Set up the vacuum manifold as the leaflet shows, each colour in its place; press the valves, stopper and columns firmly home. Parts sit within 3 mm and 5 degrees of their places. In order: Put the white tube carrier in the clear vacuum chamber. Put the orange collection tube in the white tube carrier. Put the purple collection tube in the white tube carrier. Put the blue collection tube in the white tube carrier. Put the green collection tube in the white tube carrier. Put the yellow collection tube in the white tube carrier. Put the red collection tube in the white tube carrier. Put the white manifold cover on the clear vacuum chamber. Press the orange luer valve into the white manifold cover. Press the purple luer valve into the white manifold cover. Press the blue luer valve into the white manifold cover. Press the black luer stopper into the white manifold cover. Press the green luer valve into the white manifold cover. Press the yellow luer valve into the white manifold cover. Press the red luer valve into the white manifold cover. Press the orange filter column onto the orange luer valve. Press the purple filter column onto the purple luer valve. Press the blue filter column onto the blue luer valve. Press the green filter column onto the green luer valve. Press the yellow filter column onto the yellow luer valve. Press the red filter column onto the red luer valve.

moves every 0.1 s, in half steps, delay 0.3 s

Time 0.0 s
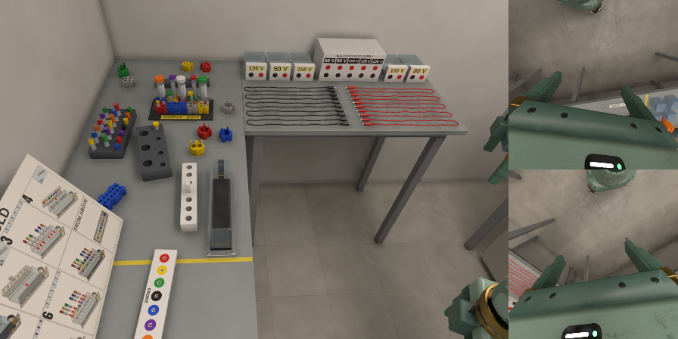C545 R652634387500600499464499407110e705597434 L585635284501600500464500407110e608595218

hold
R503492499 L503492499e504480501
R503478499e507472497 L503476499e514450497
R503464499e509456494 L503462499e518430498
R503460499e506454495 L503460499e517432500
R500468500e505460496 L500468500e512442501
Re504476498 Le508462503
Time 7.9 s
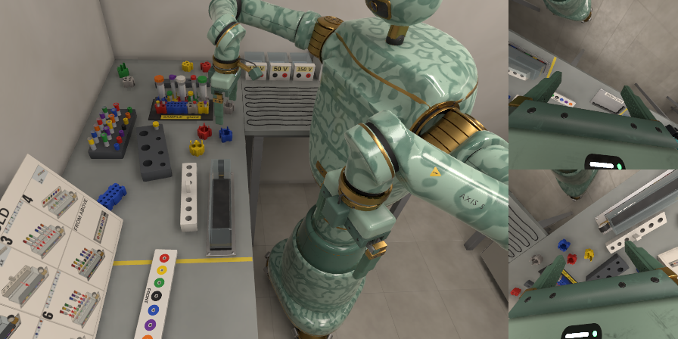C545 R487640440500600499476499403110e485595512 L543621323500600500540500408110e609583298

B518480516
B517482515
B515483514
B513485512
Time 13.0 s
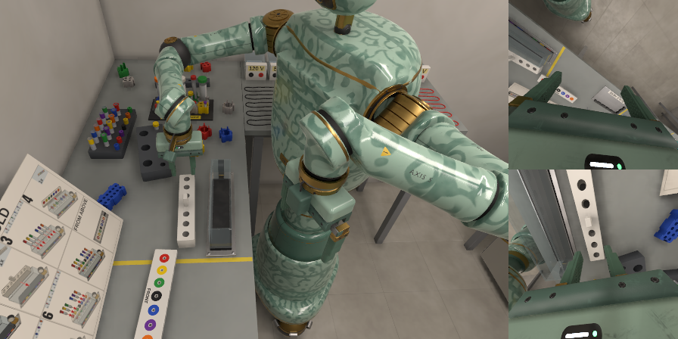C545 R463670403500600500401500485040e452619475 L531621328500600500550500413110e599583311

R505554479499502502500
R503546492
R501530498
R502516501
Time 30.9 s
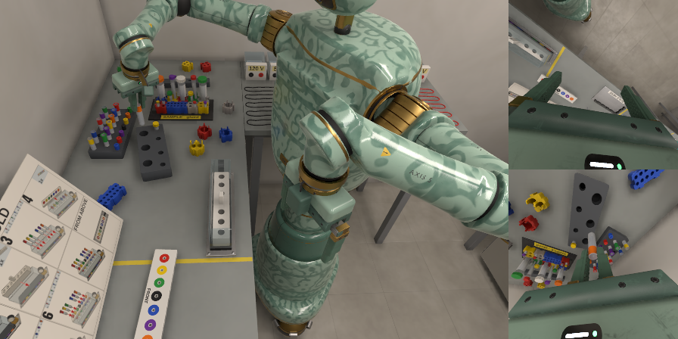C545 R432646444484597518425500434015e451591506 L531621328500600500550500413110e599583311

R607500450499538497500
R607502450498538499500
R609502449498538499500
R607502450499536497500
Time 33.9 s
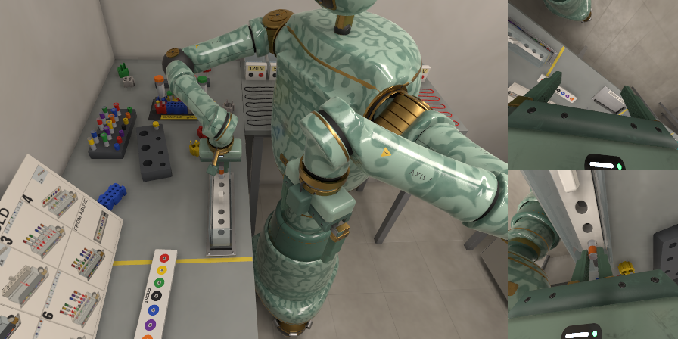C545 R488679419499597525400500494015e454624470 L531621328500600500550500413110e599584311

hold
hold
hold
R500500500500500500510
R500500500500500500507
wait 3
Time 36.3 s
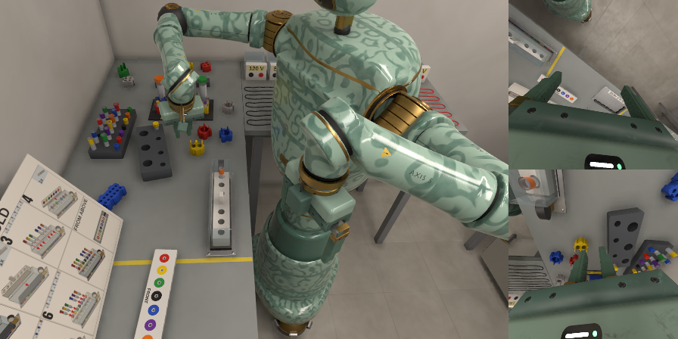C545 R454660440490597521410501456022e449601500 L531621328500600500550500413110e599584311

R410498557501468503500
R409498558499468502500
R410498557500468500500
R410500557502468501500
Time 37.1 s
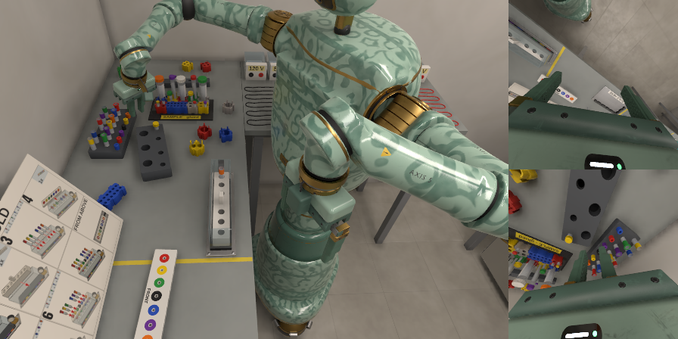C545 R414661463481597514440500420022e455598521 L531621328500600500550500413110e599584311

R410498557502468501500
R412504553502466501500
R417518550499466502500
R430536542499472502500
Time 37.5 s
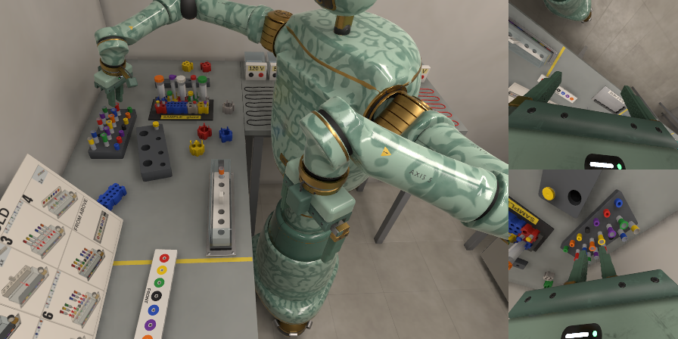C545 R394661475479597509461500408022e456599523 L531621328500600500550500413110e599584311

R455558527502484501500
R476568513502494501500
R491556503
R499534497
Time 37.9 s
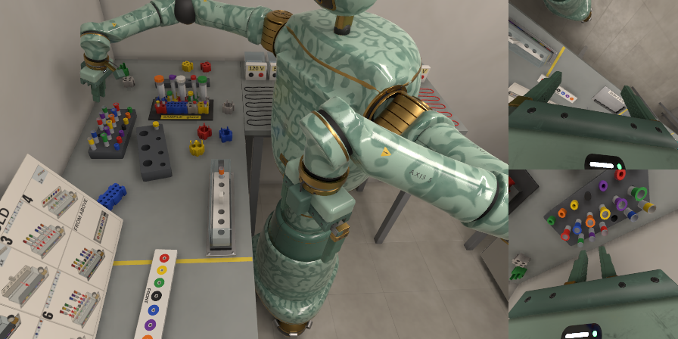C545 R379668484477597504479499402022e454604519 L531621328500600500550500413110e599584311

hold
hold
hold
hold
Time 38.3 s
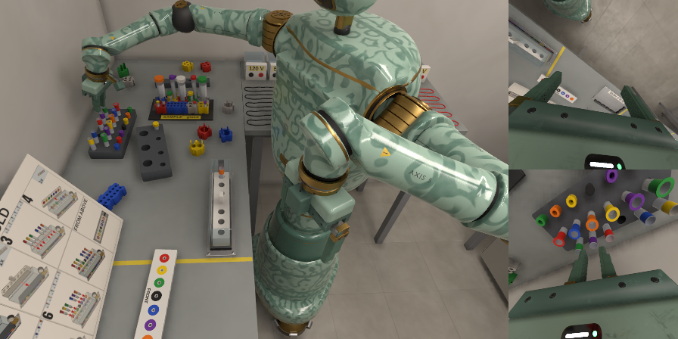C545 R378676484476597504480499402022e453608517 L531621328500600500550500413110e599584311

hold
R500516500
R498530499
R498534499
R498528499
R502516501
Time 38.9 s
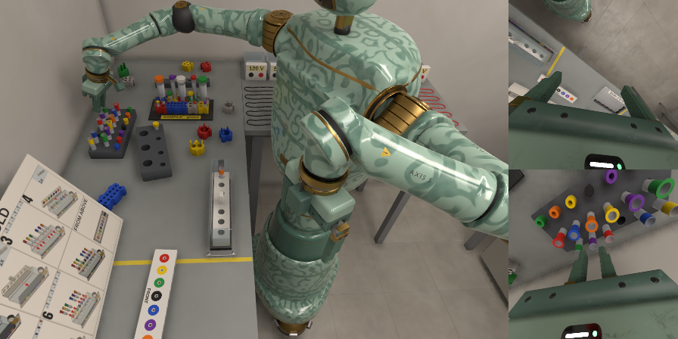C545 R378679484476597504480499402022e453609516 L531621328500600500550500413110e599584311

R502504501
hold
hold
R500500500500500500490
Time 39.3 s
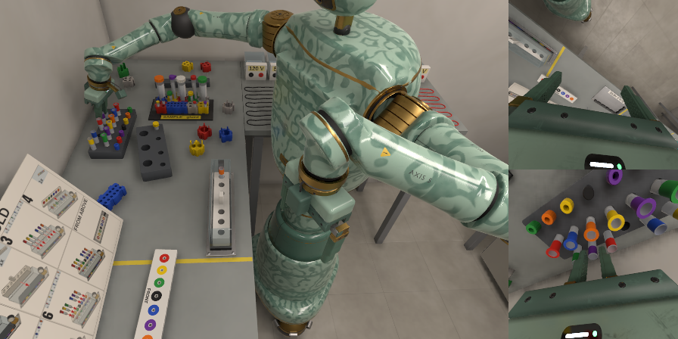C545 R378683484476597504480499402022e453611515 L531621328500600500550500413110e599584311

hold
hold
R502498501
hold
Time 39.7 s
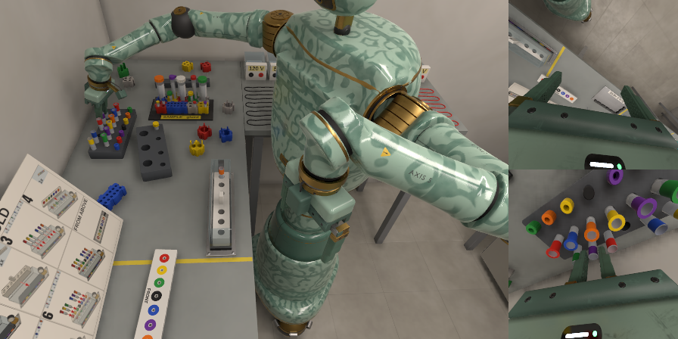C545 R378684484476597504480499402015e453611515 L531621328500600500550500413110e599584311

hold
R500488500
R500470500
R500446500
R500424500
R500412500
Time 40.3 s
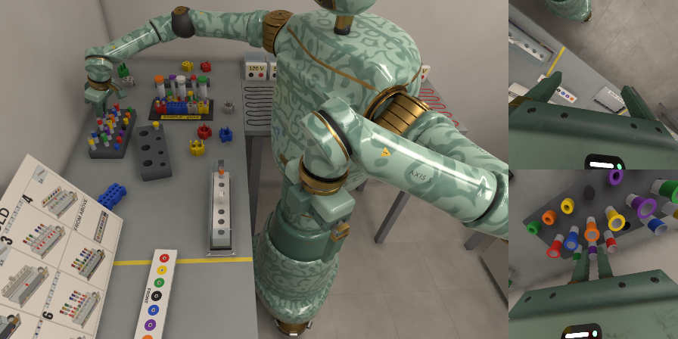C545 R378682484476597504480499402015e453610515 L531621328500600500550500413110e599584311

R502408501
R509406494500502500500
R521404483498504499500
R542420471500512500500
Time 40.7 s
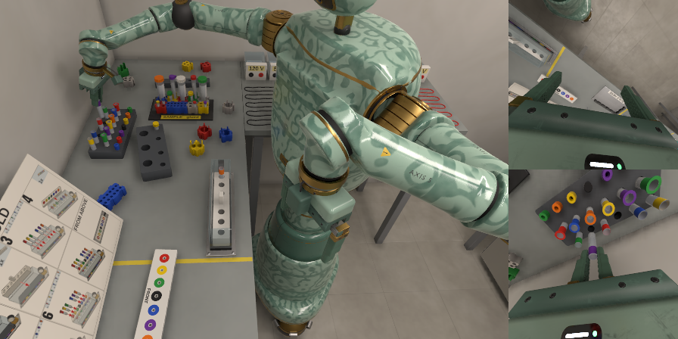C545 R378666484476597504480499402015e454602518 L531621328500600500550500413110e599584311

R568452455500526500500
R584478442500534500500
R590494436499534497500
R594500434499534497500
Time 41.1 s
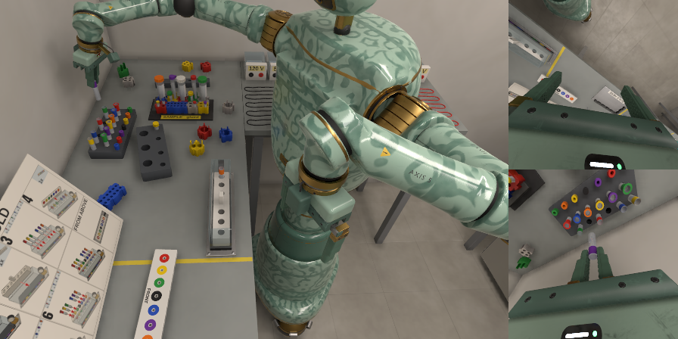C545 R384648480476597505473499404015e456594521 L531621328500600500550500413110e599584311

R596502435498532499500
R597500433500532500500
R597500433498534499500
R597502431499534497500
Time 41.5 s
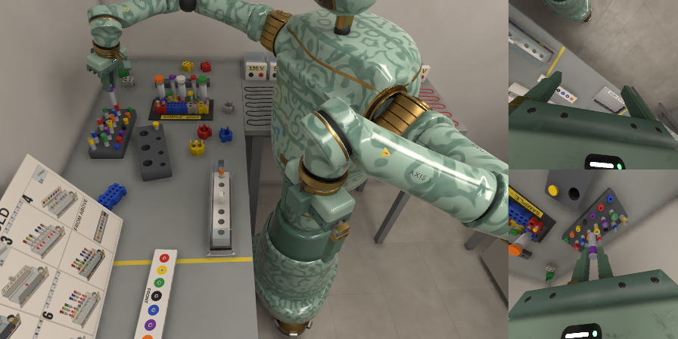C545 R404646467479597511450499413015e456592521 L531621328500600500550500413110e599584311

R598502432499534497500
R598502432498534499500
R598502432498532499500e481508440
R597502433499532497500e483512433
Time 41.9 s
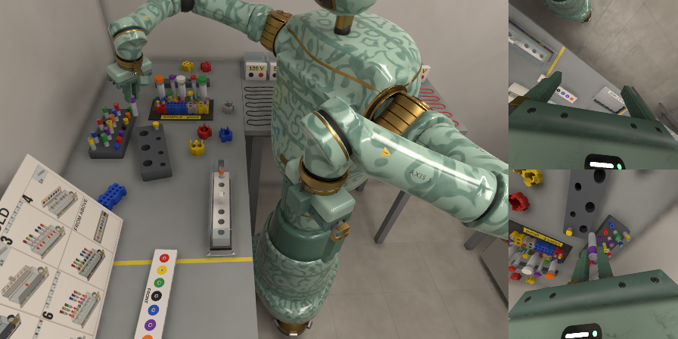C545 R424646454482597516431500427015e453591513 L531621328500600500550500413110e599584311

R595502432499534497500
R598502432500534500500
R597502433500532500500
R596500435498532499500
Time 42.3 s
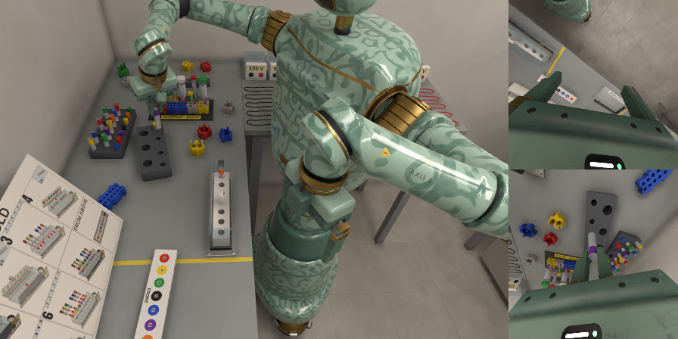C545 R445646440487597520416500446015e450592499 L531621328500600500550500413110e599583311

R597500433499532497500
R594502434499532497500
R597506433498534499500e513538407
R588524439498530499500e516552417
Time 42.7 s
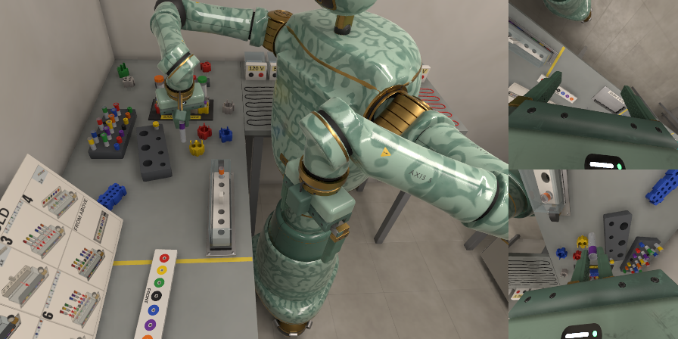C545 R465646427492597523405500468015e450595481 L531621328500600500550500413110e599583311

R568554455498522499500e517564436
R544578472498514499500
R518590488
R504578498
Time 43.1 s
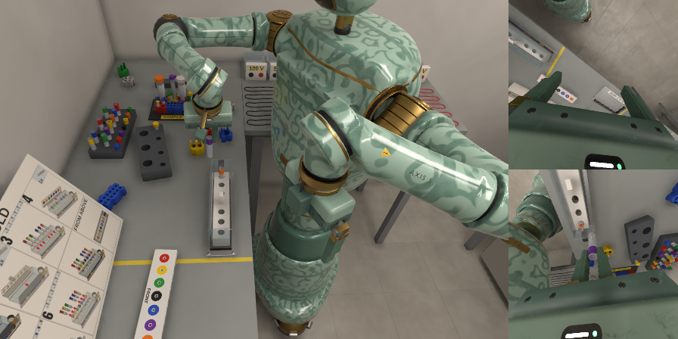C545 R485650414498597525401500490015e453605463 L531621328500600500550500413110e599584311

R502556501
R502532501
hold
hold
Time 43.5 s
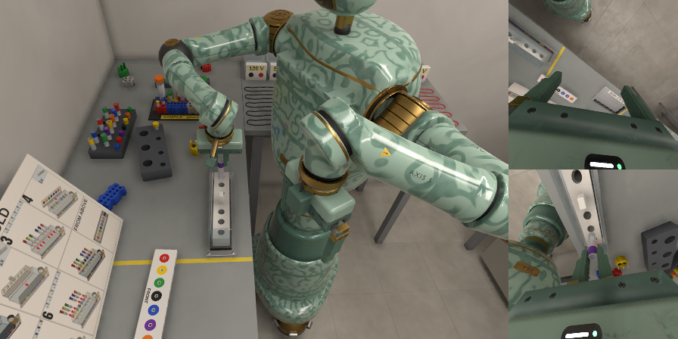C545 R488667411500597524400501494015e455616462 L531621328500600500550500413110e599584311

R499498502
hold
hold
hold
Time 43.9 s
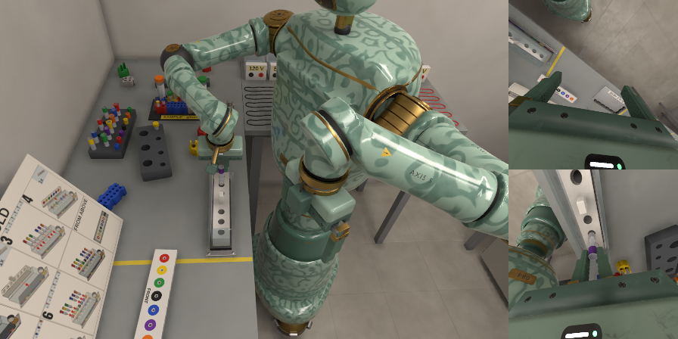C545 R489669411499597524400501494015e455617462 L531621328500600500550500413110e599584311

R500506500
R500512500
R500518500
R500524500
R500528500
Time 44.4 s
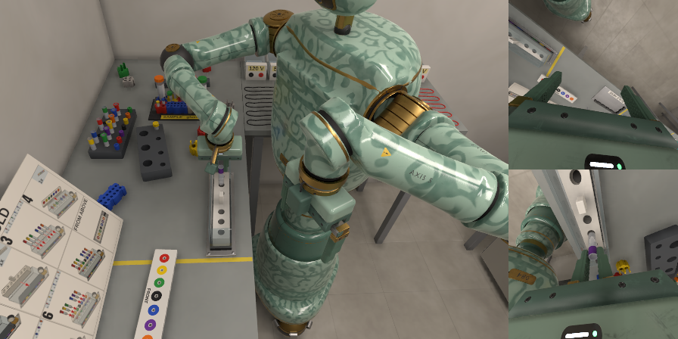C545 R488670411499597524400501494015e455618462 L531621328500600500550500413110e599584311

R502530501
R502526501
R502520501e504520501
R499512502
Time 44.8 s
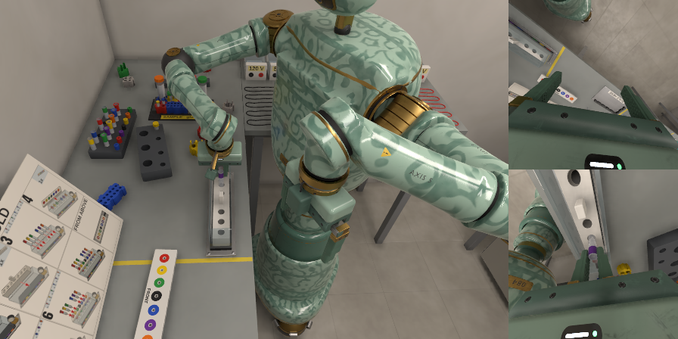C545 R488676411499597524400501494015e456621462 L531621328500600500550500413110e599584311

R499504502
hold
hold
R500500500502500501510
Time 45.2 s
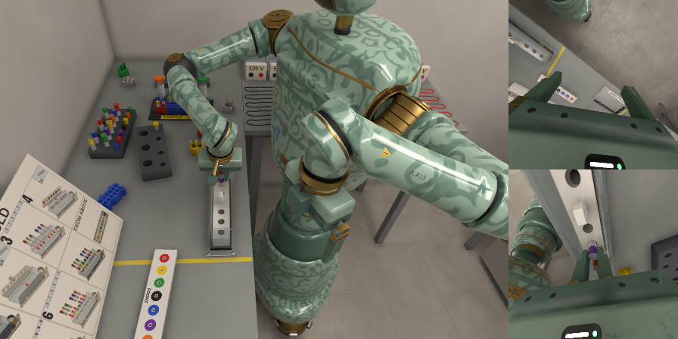C545 R488679411500597524400501494015e456624463 L531621328500600500550500413110e599584311

R500500500502500501507
hold
hold
hold
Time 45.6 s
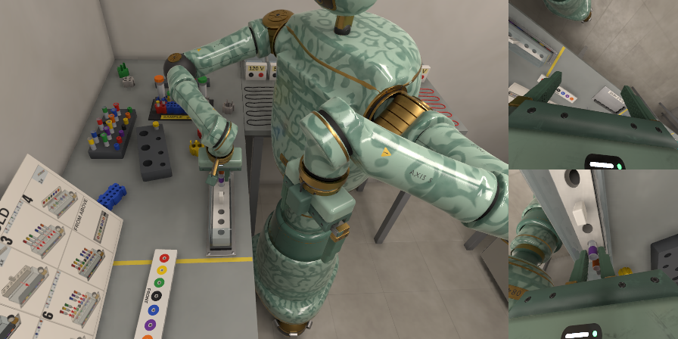C545 R488679411499597525400501494025e456623462 L531621328500600500550500413110e599584311

hold
R502490501
R500472500
R496448502
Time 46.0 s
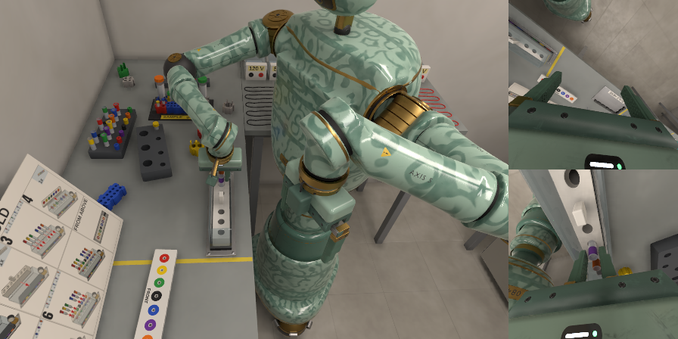C545 R488679411499597525400501494022e456623462 L531621328500600500550500413110e599584311

R491424506
R471422514500494500500
R443440526500480500500
R419466539500470500500
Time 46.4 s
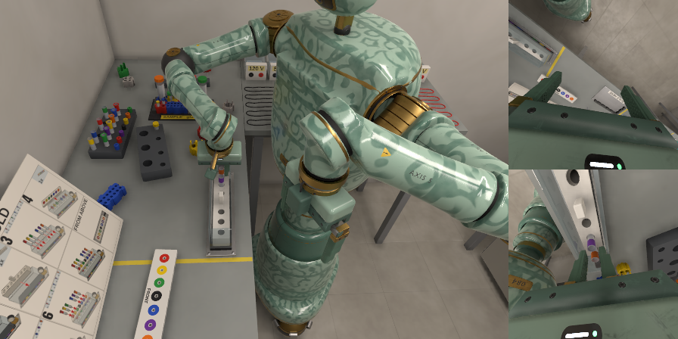C545 R487669411499597525400500494022e455616463 L531621328500600500550500413110e599584311

R408486546500466500500e482468572
R401496548500464500500e486476573
R399500547500464500500e491476569
R399500547502466501500e494476564
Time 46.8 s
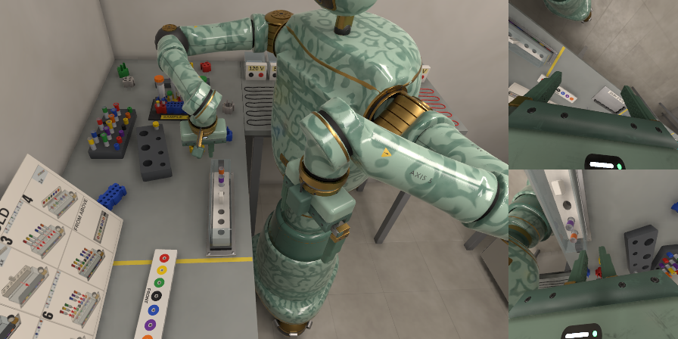C545 R472661419494597523403500475022e450606474 L531621328500600500550500413110e599584311

R401498548502466501500e498478562
R398498549500464500500e501484559
R399500547499464502500
R402500547501466503500
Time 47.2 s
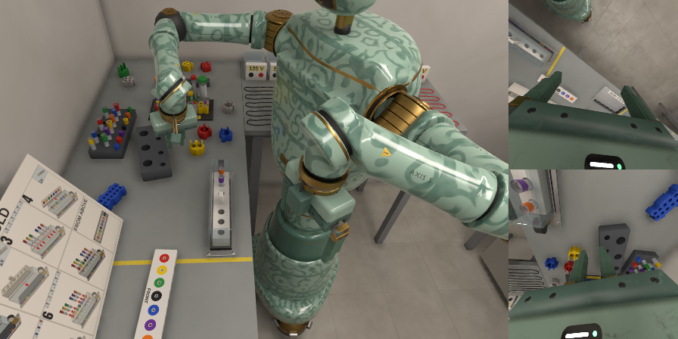C545 R447660429488597520414501448022e449601489 L531621328500600500550500413110e599584311

R400498545502466501500
R400498545500464500500
R399500547499464502500
R399500547501464503500
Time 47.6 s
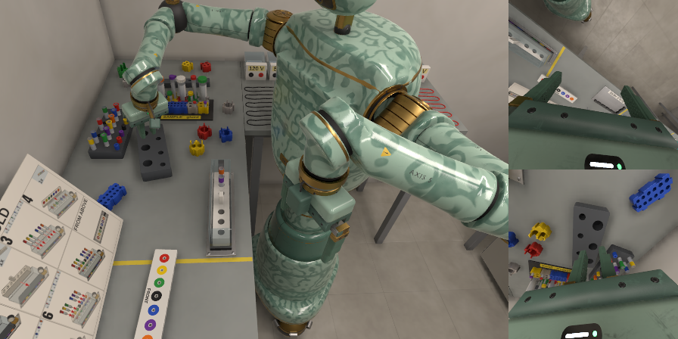C545 R428661437484597517428500431022e449599499 L531621328500600500550500413110e599584311

R402500547502466501500
R403500545500466500500
R400500545499464502500
R404506543499464502500
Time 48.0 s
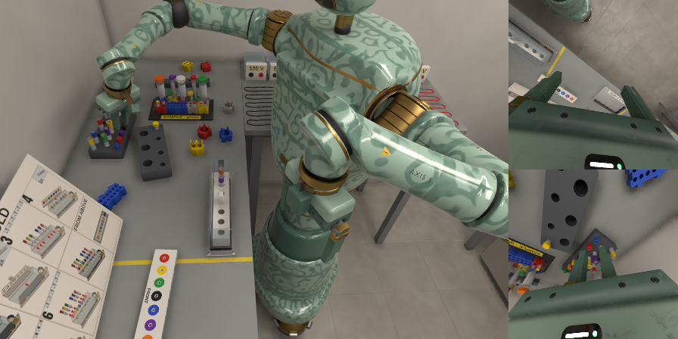C545 R406661447480597512449500414022e450599505 L531621328500600500550500413110e599584311

R414518540502464501500
R431538530502472501500
R455564520499484502500
R476568510
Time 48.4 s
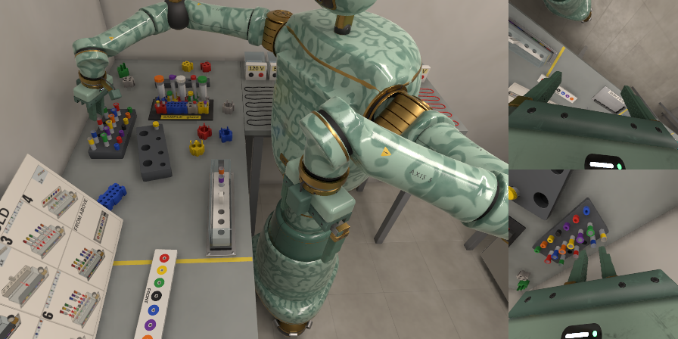C545 R385662456477597505473499404022e450601503 L531621328500600500550500413110e599584311

R493554503
R501532498
hold
hold
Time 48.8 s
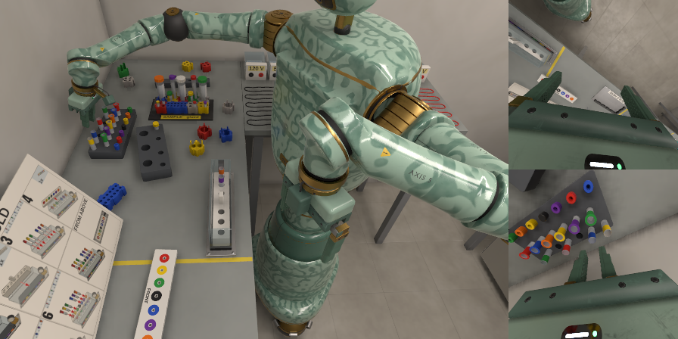C545 R379675459477597503479498402022e449608499 L531621328500600500550500413110e599584311

hold
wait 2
R503514499
R503528499502500501500
R503534499
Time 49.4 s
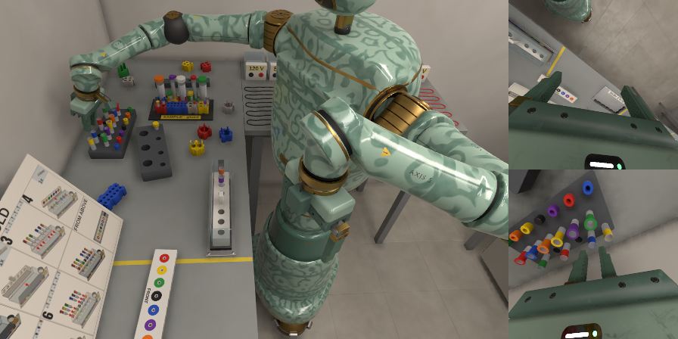C545 R379676459476597503479498402022e449609499 L531621328500600500550500413110e599584311

R503530499
R502516501
hold
hold
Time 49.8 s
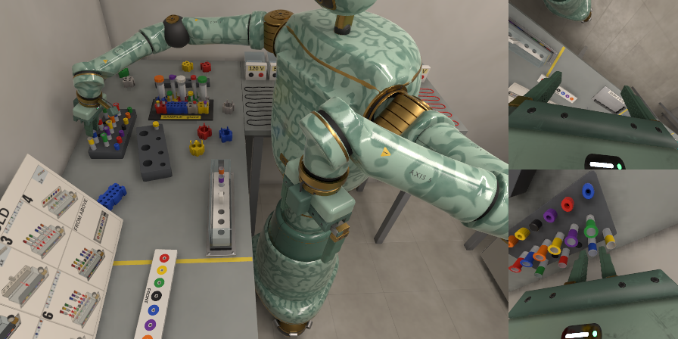C545 R379683459476597504479499402022e450612498 L531621328500600500550500413110e599584311

hold
R500498500500500500490
hold
hold
hold
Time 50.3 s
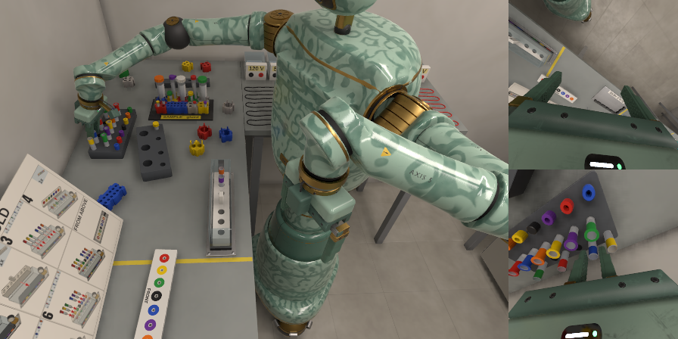C545 R379683459476597504479499402022e450613498 L531621328500600500550500413110e599584311

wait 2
R502496501
R502482501
R500462500
R500440500
R500420500
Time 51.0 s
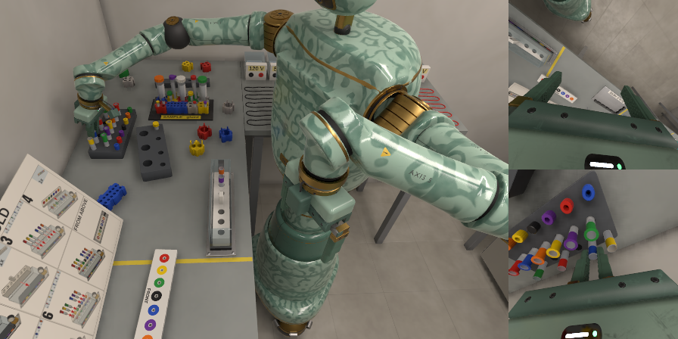C545 R379682459476597504479499402015e450612499 L531621328500600500550500413110e599584311

R500412500
R503410499
R512406494
R524408487501504498500
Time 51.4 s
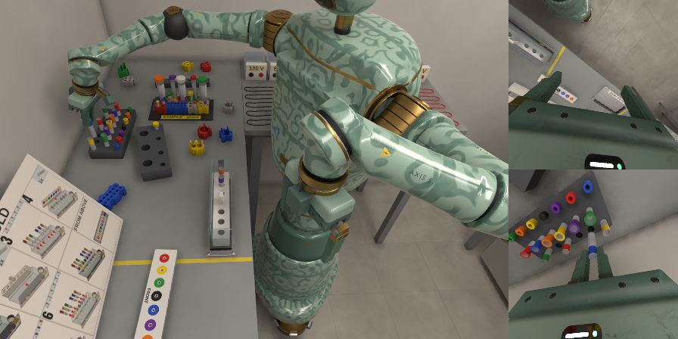C545 R379667459476597504480499402015e449604501 L531621328500600500550500413110e599584311

R547430474501516498500
R569458463500530500500
R587482455500534500500e505490511
R595494451498534499500
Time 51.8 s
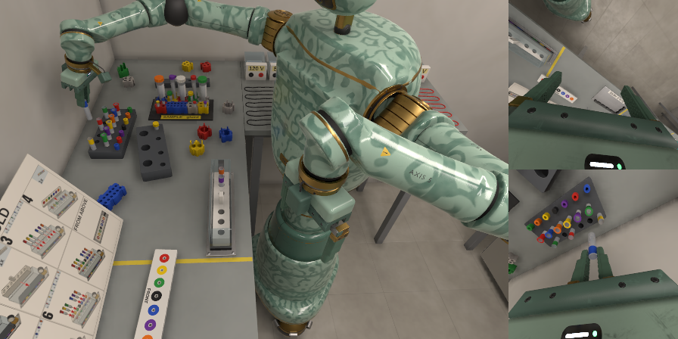C545 R385648456476597505475499403015e450594503 L531621328500600500550500413110e599583311

R597500448499534497500
R598500446499534497500
R598502446498534499500
R597502448500534500500
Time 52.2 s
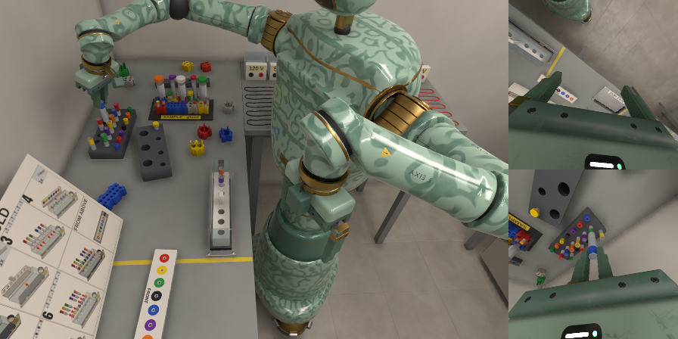C545 R407646445479597512449499414015e451592504 L531621328500600500550500413110e599584311

R599502449501534498500
R600500447499534497500
R598502446498534499500
R598502446498534499500
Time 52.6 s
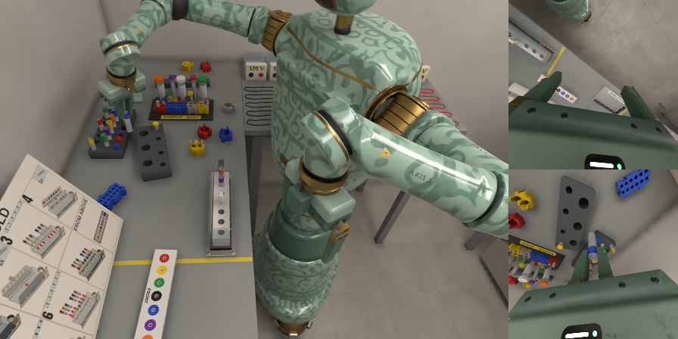C545 R425646436482597517432500427015e450590497 L531621328500600500550500413110e599584311

R600500447498534499500
R599500449501534498500
R600502447501534498500e502522433
R598500446498534499500
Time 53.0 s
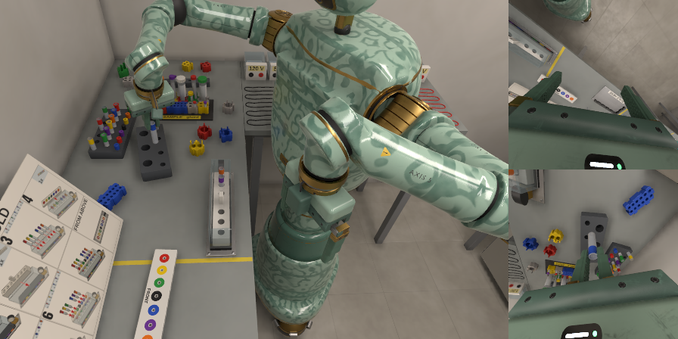C545 R446646425487597520416500447015e450591486 L531621328500600500550500413110e599584311

R597500448498534499500
R596500450498534499500
R596506450500534500500
R592516452500534500500
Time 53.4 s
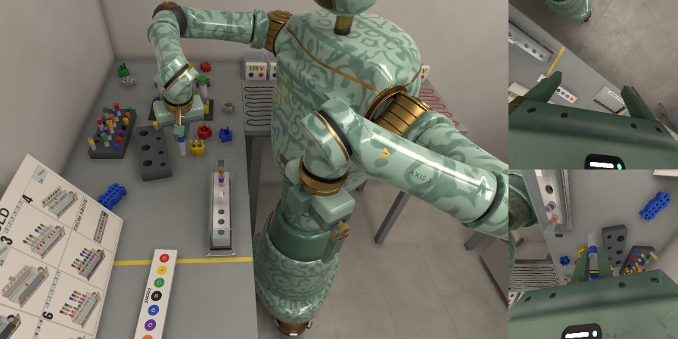C545 R467646414493597523405500470015e452595471 L531621328500600500550500413110e599584311

R571542461498524499500
R547570474498514499500e516568463
R524584490e510574485
R508580498
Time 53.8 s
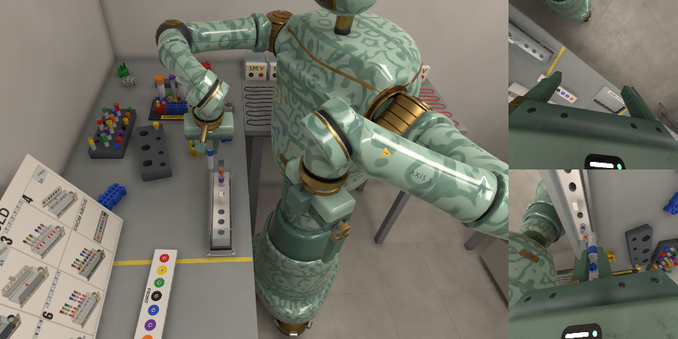C545 R486651404498597525400500492015e456602457 L531621328500600500550500413110e599584311

R502562501
R500540500
R500518500
hold
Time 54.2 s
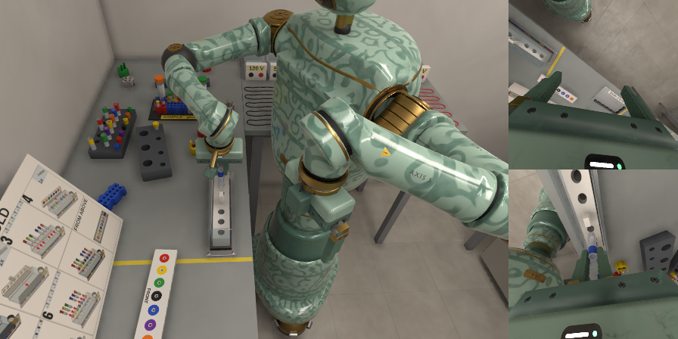C545 R489667403499597525400501494015e458615455 L531621328500600500550500413110e599583311

hold
hold
hold
R502506501
R502512501
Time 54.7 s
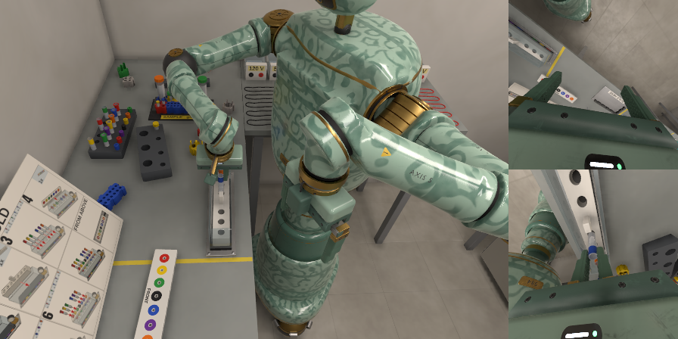C545 R489669403499597524400501494015e458616455 L531621328500600500550500413110e599583311

R502518501
R502524501
R502530501
R502532501
R501528503
